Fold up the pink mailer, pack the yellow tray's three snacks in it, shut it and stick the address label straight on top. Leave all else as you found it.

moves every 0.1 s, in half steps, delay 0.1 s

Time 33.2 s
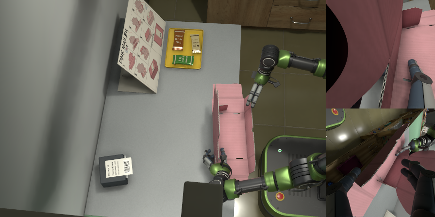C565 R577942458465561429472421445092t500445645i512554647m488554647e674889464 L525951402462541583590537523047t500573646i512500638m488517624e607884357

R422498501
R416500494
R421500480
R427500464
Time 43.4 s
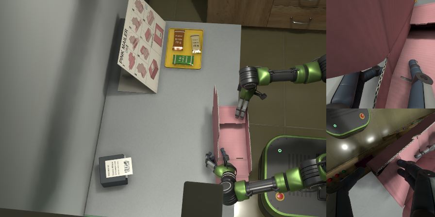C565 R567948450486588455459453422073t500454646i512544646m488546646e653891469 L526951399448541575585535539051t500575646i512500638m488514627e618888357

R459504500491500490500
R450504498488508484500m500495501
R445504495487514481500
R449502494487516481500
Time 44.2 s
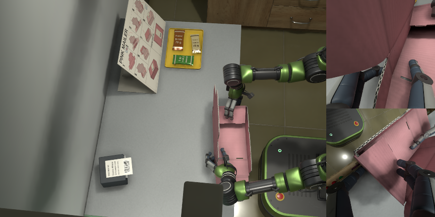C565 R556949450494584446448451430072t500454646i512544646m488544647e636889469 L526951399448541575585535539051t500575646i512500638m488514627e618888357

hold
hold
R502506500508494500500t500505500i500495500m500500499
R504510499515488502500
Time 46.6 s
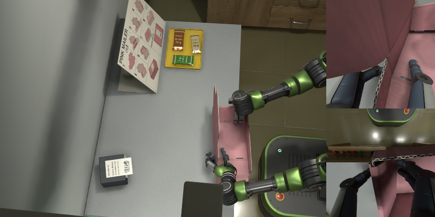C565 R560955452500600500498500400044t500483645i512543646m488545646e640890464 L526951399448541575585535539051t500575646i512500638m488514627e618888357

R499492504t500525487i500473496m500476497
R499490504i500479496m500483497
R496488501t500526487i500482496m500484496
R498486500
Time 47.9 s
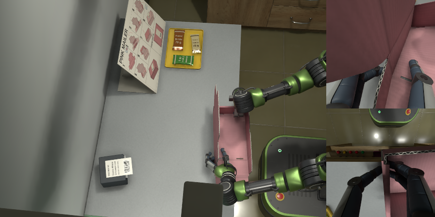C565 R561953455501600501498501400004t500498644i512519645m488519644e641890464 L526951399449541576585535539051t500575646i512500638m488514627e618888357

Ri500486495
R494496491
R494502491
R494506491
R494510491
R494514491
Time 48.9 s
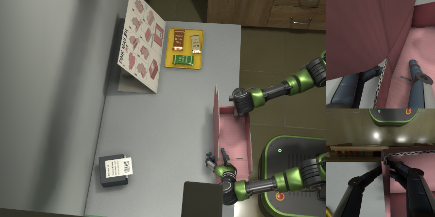C565 R561954455500600501498501400003t500499643i512519644m488519643e641890464 L526951399449541575585536539051t500575646i512500638m488514627e617887357

L513540501m500498501
Lm500497502
Lm500496502
Lm500499500
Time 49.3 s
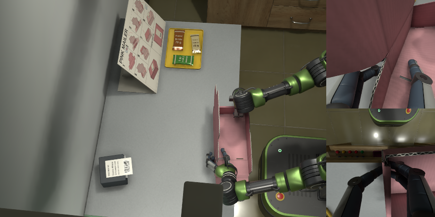C565 R561955455500600500498500400003t500499642i512519644m488519643e641890464 L527951399449541575585535539051t500573647i512500638m488510630e618888357

Lm500503498
L506538501m500506495
hold
R495526489500498498500t500517490i500489497m500492498
R496516491496498499500t500506497i500496499m500497499 Lm500505497
R496506491492498500500t500499500i500501500m500501500 Lm500507495
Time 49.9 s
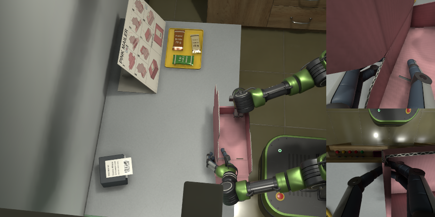C565 R561955455500600500498500400003t500499642i512519644m488519643e641890464 L527951399448541575585535539050t500572647i512500638m488509630e618888357

R496492493489500499500t500499500i500502500m500502500 Lm500509494
R497480495490500500500t500499499i500504500m500504500 Lm500510492
R497480497492500500500t500499499i500505500m500505500 Lm500510491
Rt500486500i500506502m500507502 Lm500509491
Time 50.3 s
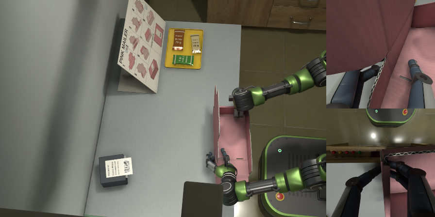C565 R561954454500600495498495400011t500493644i512522644m488522643e642890465 L526952398449541575585535539051t500574646i512500638m488513628e618888357

Rt500481501i500504502m500505503 L513536501
R498500499t500482501i500500502m500502503
Rt500492501i500497501m500498502
Rt500499501i500496501m500495501
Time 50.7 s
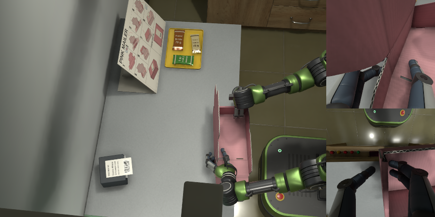C565 R561953454500600493498493400033t500477645i512526646m488527646e642890465 L526952398448541575585535539051t500575646i512500638m488513628e618888357

hold
Rt500502500
R499502502t500501500
hold
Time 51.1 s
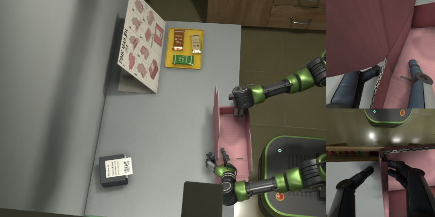C565 R560953454500600493498493400029t500476645i512522647m488523647e642890465 L526952399449541575585535539051t500575646i512500638m488513628e618888357

hold
hold
hold
R499486496485500499500
R499468494473500500500
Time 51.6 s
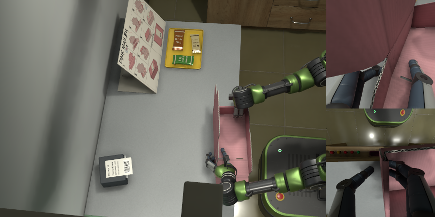C565 R560953454500600492498492400029t500476645i512522647m488522647e642890465 L526952399449541575585535539051t500575646i512500638m488513628e618888357

R493452498461502501500
R488444503455502501500
R482442509453504501500
R478440510453504501500
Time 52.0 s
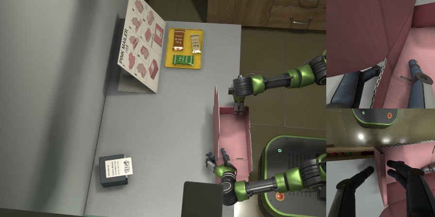C565 R559944453499595469497469405029t500476645i512522647m488522647e644890468 L526951399449541575585535539051t500575646i512500638m488513628e618888357

R475442508453504501500
R476448504453504501500
R473462492453504501500
R470474479453506503500
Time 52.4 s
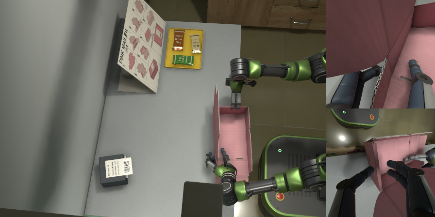C565 R555935453497584445495445416029t500476645i512522647m488522647e641890469 L526952399449541575585535539051t500575646i512500638m488513628e618888357

R468488469453506503500
R469498466455506503500
R477512473467504502500
R486528485
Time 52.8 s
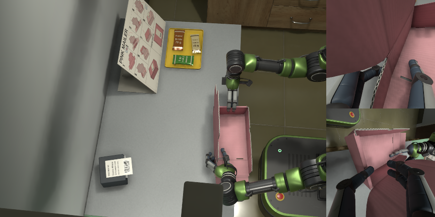C565 R550934448494568427494427432029t500476645i512522647m488522647e638889471 L526952399449541575585535539051t500575646i512500638m488513628e618888357

R494540493492502502500
R498542499
R500536498
R501530496t500490503
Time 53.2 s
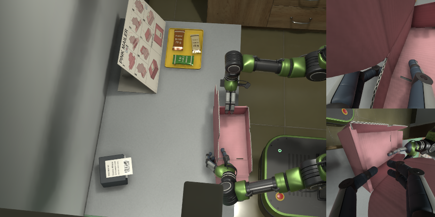C565 R550937448493566425495425434018t500487642i512522647m488522647e638889471 L526951399448541575585535539051t500575646i512500638m488513628e618888357

R501524494t500484505 Lm500499500
Rt500480507 Lm500498500
Rt500476507 Lm500498500
Rt500473508 Lm500500498
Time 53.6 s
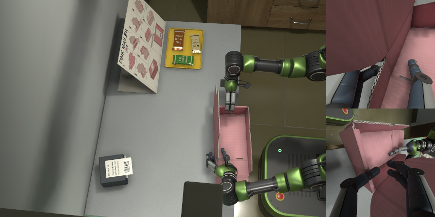C565 R550938448492566426495425434016t500490641i512522647m488522647e638889471 L527951399448541575585535539051t500573647i512500638m488509629e618888357

Rt500471508 Lm500503497
R501524494t500469507 Lm500506495
R501530496t500467507
R501536496t500465506
R500540498t500462506 Lm500504498
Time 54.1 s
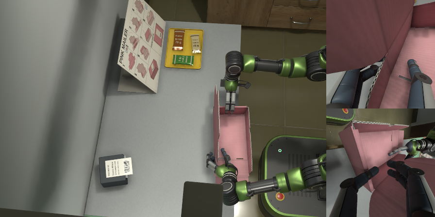C565 R550937448492566426495425434017t500488642i512522647m488522647e638889471 L527951398448541575585536539051t500573647i512500638m488510629e618888357

R500544498t500460506 Lm500506497
R500548500t500458505 L506538501m500509495
R500548500t500455505 L506540501m500511493
Lm500512491
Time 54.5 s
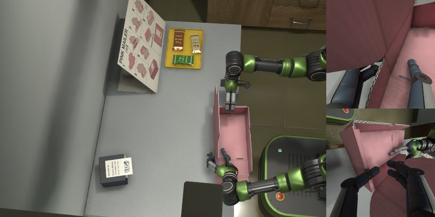C565 R550938448492567426495425433015t500490641i512522647m488522647e637889471 L527951398447540575584536540050t500573647i512500638m488510630e618888357

Lm500512488
hold
hold
R500544498
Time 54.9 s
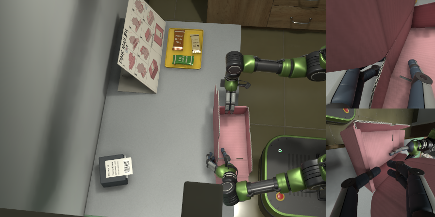C565 R550938449492567426495426433014t500491640i512522647m488522647e637889471 L527951398447540575584536540051t500574646i512500638m488512629e618888357

R501540498t500450506i500502500m500502500
R501520494t500442503i500510500m500510500
R502498491495502495500t500438502i500519500m500519500
R506476490492504494500t500432498i500520500m500519500
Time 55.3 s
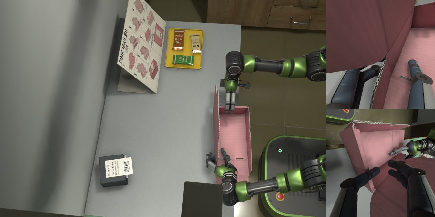C565 R550937447492567426495425434030t500483642i512531647m488531647e638889471 L526951398448540575585535540051t500574646i512500638m488513628e618888357

R511464495489508490500i500514500 L511540501
R520472505482514484500
R529484516475518475500t500459493m500503500
R534496521470522470500
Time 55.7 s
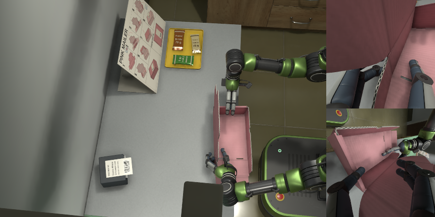C565 R551930445491561421487421441075t500452646i512544647m488543647e638890471 L526952398448540576585534540052t500576645i512500638m488514627e618888357

R538500520467524467500 L513536501
R538502520467526467500t500473494
R537500518467526467500t500476494
R537502518470526468500t500479495
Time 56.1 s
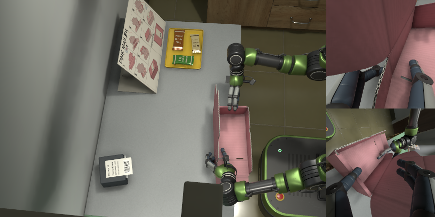C565 R556928447488546412467415460082t500445645i512544647m488544647e640890473 L526952398448541575585534540052t500576645i512500638m488514627e618888357

R537502516470528470500t500482495
R538508511471528472500t500486496
R539514507469530475500t500490497
R540520505469530475500t500494499
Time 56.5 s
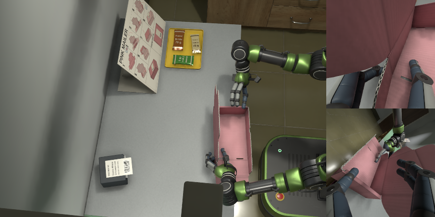C565 R561927449480532407450416482087t500440644i512544647m488544647e645890473 L526952398449541575585535539052t500576645i512500638m488514627e618888357

R542524502469530475500t500497500
R541524500469530473500t500500501
R540526496468528471500t500503501
R534534496468526471500t500506501
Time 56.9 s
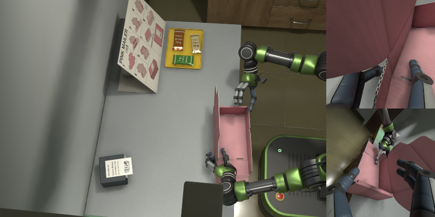C565 R567930449468520407437423505086t500441645i512544647m488544647e653891471 L526952399449541575585535539051t500576645i512500638m488514627e618888357

R524540498468520471500t500512501
R512554497471512472500t500510501
R499562496473506476500t500507500
R485552498483502482500
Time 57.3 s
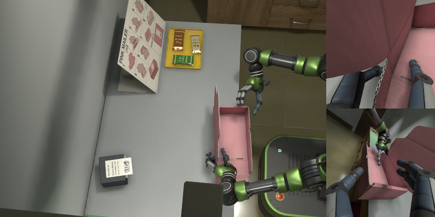C565 R570937449462509408427436524074t500453646i512544647m488544647e652891471 L526951398449541575585535539052t500576645i512500638m488514627e618888357

R477536499491500490500
R471520501
R471514499
R477514499
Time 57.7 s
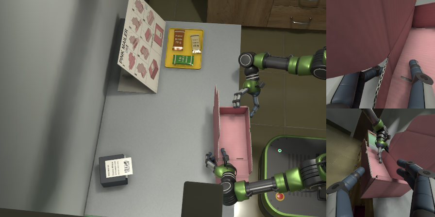C565 R566942449463507408425440526073t500454646i512544647m488544647e645890474 L526952398449541575585535539052t500576645i512500638m488514627e618888357

R484518500
R490520500
R494522499
R496522499t500502500
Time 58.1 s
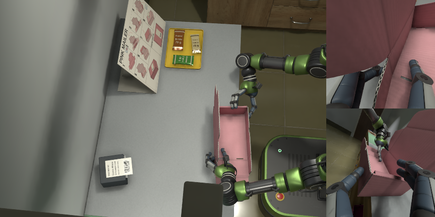C565 R565945449463507407424440526074t500453645i512544647m488544647e642890475 L526951398449541575585535539052t500576645i512500638m488514627e618888357

R496522499t500503500
R496524499
R496526501t500503500i500498500m500497500
Rt500506500i500495500m500492500
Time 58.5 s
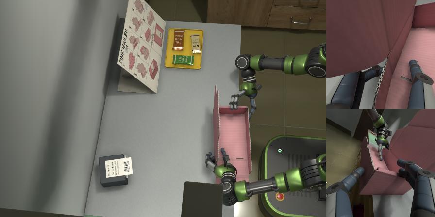C565 R565947448463506407425439526076t500454645i512544647m488551647e640889476 L526951398448541575585535540051t500576645i512500638m488514627e618888357

Rt500510500i500492500m500487500
Rt500510499i500493499m500484500
Rt500507499i500497499m500486500 L513540501
Rt500504500i500501500m500487500
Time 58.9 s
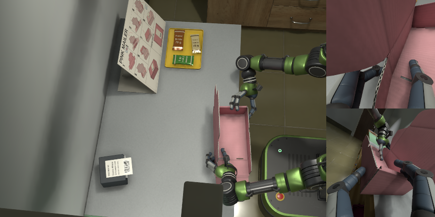C565 R565947448463506407426437525071t500457645i512537646m488553646e640889476 L526951398448540575585535540051t500575645i512500638m488514627e618888357

Rt500501500i500504500m500488500
R491514504t500500501i500504500m500489500
Ri500504500m500490500
Rt500499500i500503500 L515524494484502512500t500504498m500499500
Rm500491501 L518494483t500501500m500501500
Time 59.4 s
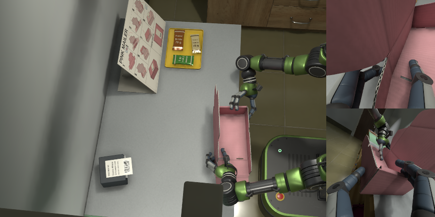C565 R565947448464506407426437525075t500455646i512541646m488553646e640890476 L526951398448541575585535540051t500575646i512500638m488513628e618888357

Rt500502500i500500501m500489501 L523482453485506508500t500501500i500498500m500499500
Rt500506500i500497500m500486501 L529482417489510505500i500497500m500500498
Rt500509500i500495500m500483501 L530488388494514499500i500495501m500498499
Rt500510499i500494499m500481500 L535500374498514492500i500484505m500484507
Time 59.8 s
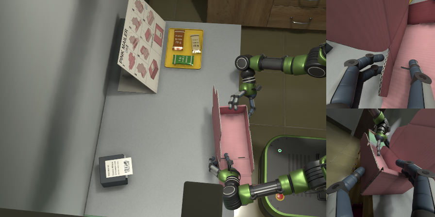C565 R564948449463507407426437525075t500456645i512540647m488555646e640890476 L531949388451544575586537535055t500576646i512497638m488510629e622889356

Rt500508500i500497500m500482501 L532502389498518499500i500471507m500465514
Rt500505500i500501500m500484501 L528498423497522513500i500467508m500452515
Rt500502500i500503500m500485501 L525492459495526528500i500463505m500459510
Rt500501500i500504500m500486501 L524486480493528537500i500473502m500466504
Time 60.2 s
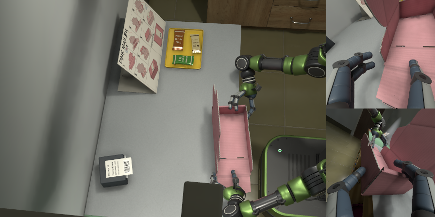C565 R564948448463507407426437525073t500457645i512538646m488556646e640890476 L536949373457543580588542525093t500576646i512463647m488466646e620888352

R500512502t500500501i500504500m500487501 L524484488492530541500t500499500m500480501
Rt500499500 L524484488492530541500t500497500
Rt500501500 L522486490494530541500t500496500
Rt500505499i500498500m500484501 L521488495494530541500i500498500m500498500
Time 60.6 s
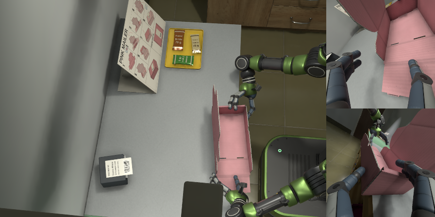C565 R564948448463507407426437525076t500455646i512542646m488556646e640889476 L540946371462537585578561508108t500573646i512447647m488447647e623889352

Rt500508499i500496500m500482500 L518488506494530543500
Rm500482501 L515490519494530543500t500497500
R499512502t500504500i500498500m500483501 L514492532494530541500
Rt500502500i500501500m500485501 L514494540494530541500
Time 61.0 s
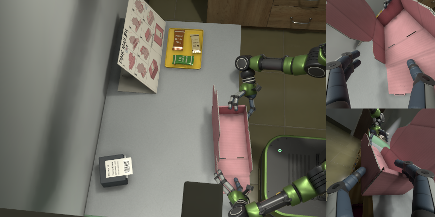C565 R564948448463507407427437525073t500457645i512538646m488556646e640890476 L542944372468532589564576496106t500570646i512446647m488446647e626889353

Rt500500501i500503500m500486501 L512492542494530541500t500499499
Ri500504500 L511494545494530543500t500500499
Rt500499500m500487501 L511494553494528543500
Rt500501500m500486501 L510496567494528543500
